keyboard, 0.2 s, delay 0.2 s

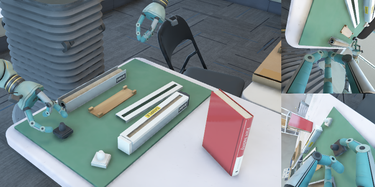R -237 651 810, 81 46 -36, -42 89 19, 60, tips 0 27 99, 38 22 147, -38 22 147. L 21 593 1256, -43 73 -53, 44 -34 -83, 0, tips 0 7 146, 7 -4 147, -6 -4 147. Camera 727, 1 57 82, 100 -2 0

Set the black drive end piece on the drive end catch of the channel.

R> d2 f7 s1 x1
